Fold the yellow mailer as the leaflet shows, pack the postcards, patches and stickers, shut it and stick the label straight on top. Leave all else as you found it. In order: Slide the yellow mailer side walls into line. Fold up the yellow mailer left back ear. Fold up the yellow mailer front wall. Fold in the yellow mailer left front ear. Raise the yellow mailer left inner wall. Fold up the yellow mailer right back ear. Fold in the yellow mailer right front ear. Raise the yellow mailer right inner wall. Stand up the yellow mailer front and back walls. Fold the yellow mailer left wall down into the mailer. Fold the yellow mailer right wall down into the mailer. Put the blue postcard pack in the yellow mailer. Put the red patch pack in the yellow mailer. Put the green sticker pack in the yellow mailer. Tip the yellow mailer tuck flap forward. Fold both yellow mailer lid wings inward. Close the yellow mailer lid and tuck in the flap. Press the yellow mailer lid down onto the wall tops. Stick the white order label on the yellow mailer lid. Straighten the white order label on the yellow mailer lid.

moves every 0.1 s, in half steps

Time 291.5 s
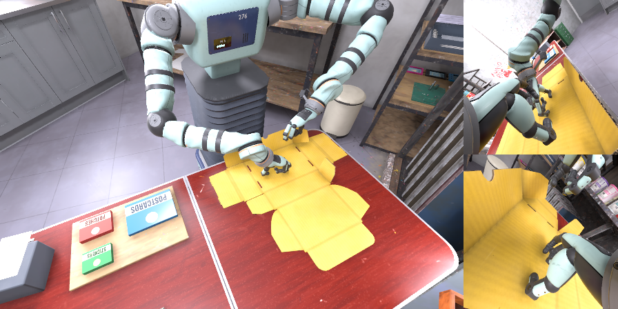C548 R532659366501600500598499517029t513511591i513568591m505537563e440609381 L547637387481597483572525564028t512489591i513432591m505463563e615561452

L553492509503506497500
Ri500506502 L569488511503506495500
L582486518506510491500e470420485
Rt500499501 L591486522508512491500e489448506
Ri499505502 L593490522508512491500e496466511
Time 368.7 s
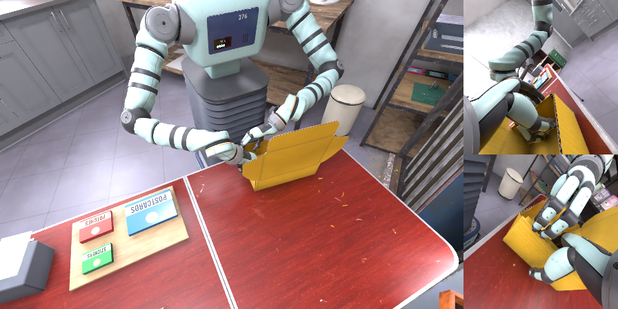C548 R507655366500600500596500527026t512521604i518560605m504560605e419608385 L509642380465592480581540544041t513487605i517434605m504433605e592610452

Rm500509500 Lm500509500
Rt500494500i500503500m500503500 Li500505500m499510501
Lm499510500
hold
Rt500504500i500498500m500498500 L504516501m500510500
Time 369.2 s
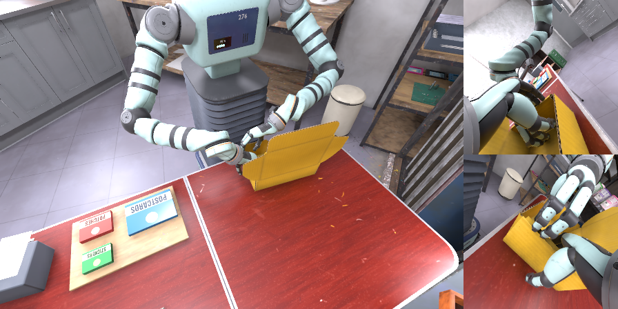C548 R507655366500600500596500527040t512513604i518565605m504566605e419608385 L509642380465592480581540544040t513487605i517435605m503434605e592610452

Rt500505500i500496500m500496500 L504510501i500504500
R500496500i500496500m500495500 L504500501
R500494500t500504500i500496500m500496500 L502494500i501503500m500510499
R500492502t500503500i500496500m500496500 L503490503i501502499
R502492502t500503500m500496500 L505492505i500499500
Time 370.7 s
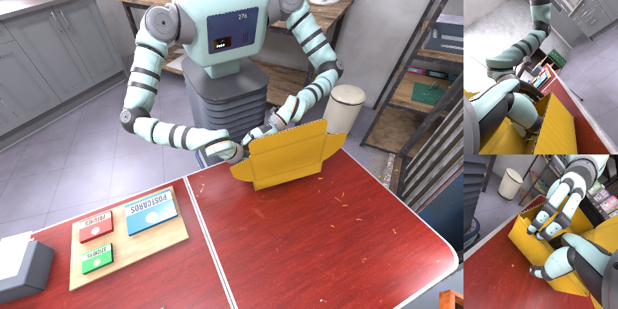C548 R507653366500600500596500527021t513528604i518562605m504561605e419608384 L510643381465592480581540543045t513487605i518430605m504428603e592610453

Rt500503500 L504522499t500497499i499502500m499502502
Rt500503500 Lt500492499i499505500m499503502
Rt500503500 Lm499503501
Rt499503500
Rt499503500 Lt500506501i500501500m500505500
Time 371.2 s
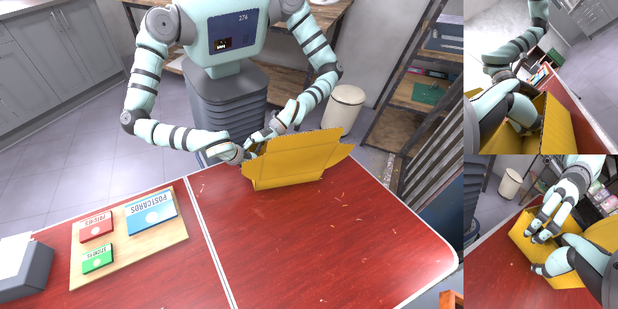C548 R508654365500600500596500527017t513532604i518562605m504561605e419608384 L511647380467593482581538545035t513480604i517434605m503430605e592611453

Rt500503500
Rt500503500
Lt500503500
Rt500503499i500497500m500498500
R500498502t501509496i500493499m500495499
Rt501510496i500491499
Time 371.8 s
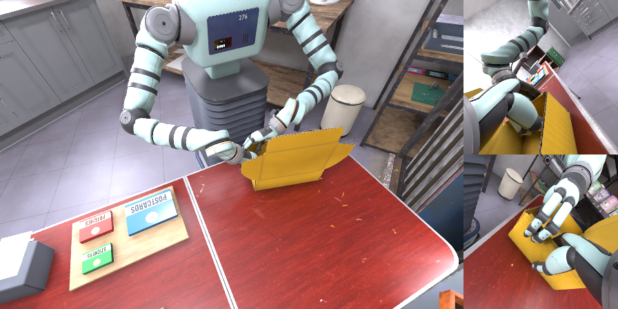C548 R508654366500600500596500527012t513537604i518561605m504560605e418608384 L511647381467593482581537545040t512487605i517434605m503434605e592611453

Rt500499499i500496499m500499499
R500500502t500483502i500503500m500505500
Rt500476502i500507500m500507500
R500500502t500477502i500507501m500507501
R500502502
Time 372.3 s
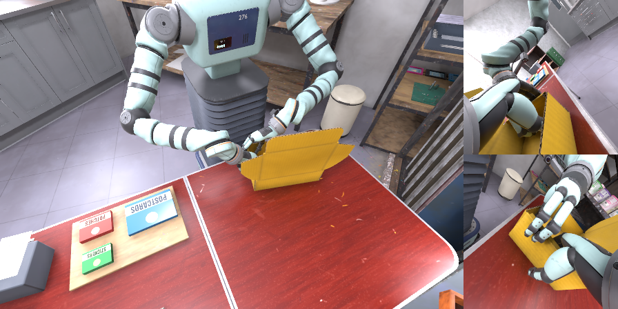C548 R507654366500600500596500527027t513523604i518563605m504563605e418608384 L511646381467593482581537545040t512487605i517434605m503434605e592611453

hold
R500500502
Ri500499500
hold
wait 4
R499498504 L501498504
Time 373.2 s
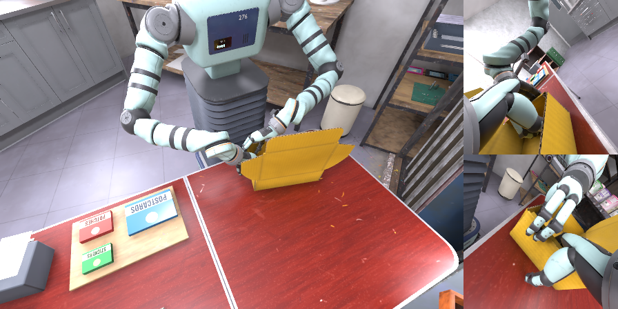C548 R507655366500600500596500527040t513513605i518565606m504566605e419608385 L511647381467593482581537545040t512487605i517434605m503434605e592611453

hold
hold
L500496502
Rt500501500i500499500m500499500
R502494502500504500500t500506500i500494500m500495500 L498490502
R505492503500508498500 L498480502e506488491
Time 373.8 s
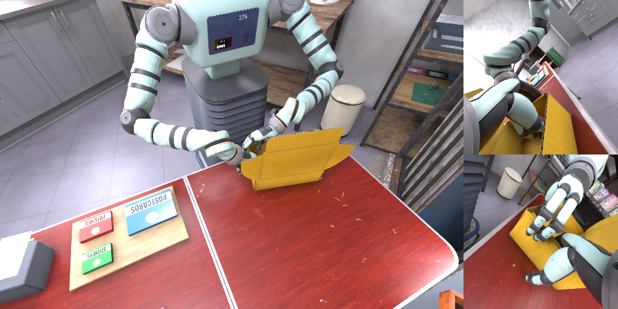C548 R508654366500600500597500525034t513516605i518562606m504563605e418608385 L510645381467593482581538545040t512487605i517434605m503434605e592610453

R507490504500510498500t500505500i500494500m500495500 L498472502
R509490506500512500500t500506500i500493500m500495500 L497472503
R509490506500512500500i500493500m500495500 L499464504
R509490504500512500500t500506500i500493500m500495500 L503454505
R505492503t500505500i500493500m500495500 L513456505500498500500
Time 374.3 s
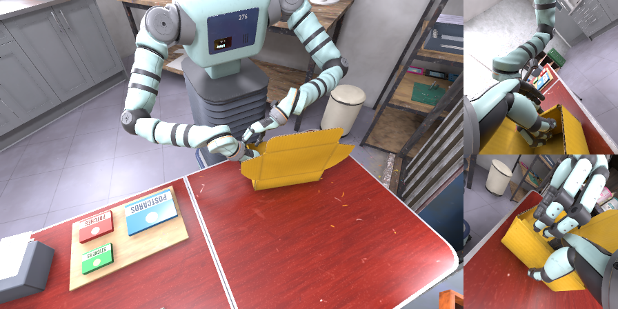C548 R510653367500600500599500515018t513523605i518553606m504556605e419609385 L511636381467593482581538545040t512487605i517434605m503434605e594607451

Rt499506500i500493500m500495500 L526464503500496500500
Rt499506500i500493500m500495500 L539476500500492500500
Rt500506499i500492499m500494499 L547488498500490500500
R500496502500502500500t500502499i500497499m500494500 L545496499500490500500
Rm500495500 L539496498500492500500
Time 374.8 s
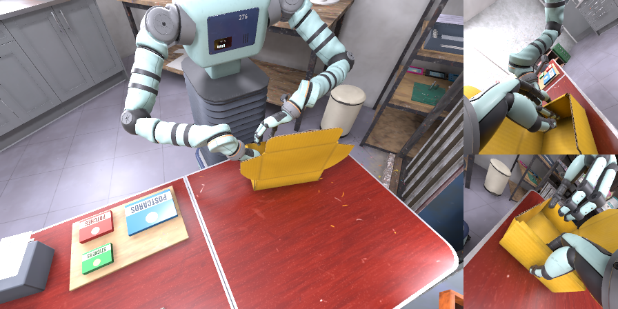C548 R510652367500600500599500514007t513527605i518547606m504548605e418609385 L522632381469593480577537551040t512487605i517434605m503434605e600604456

Rm500495500 L527496500500494500500
Rt500504499i500496499m500500499
Rt501511497i499492497m500498498
Rt502518494i499488496m500496498
Rt502521492i499486494m500494497
hold
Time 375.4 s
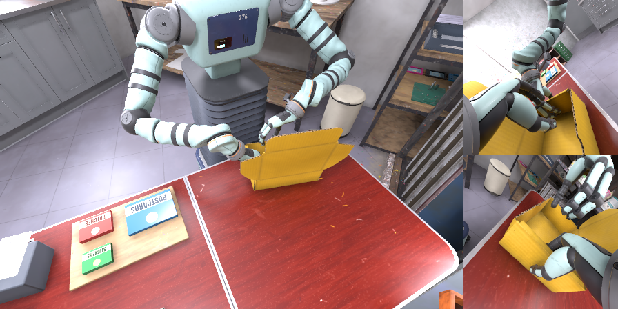C548 R510652367500600500599500514005t513528604i518545606m504546605e418609385 L524632381469593479576537553040t512487605i517434605m503434605e602603458

hold
R501498494500490500500
R503498484500476500500
R505496477500470502500
R507496475498468500500
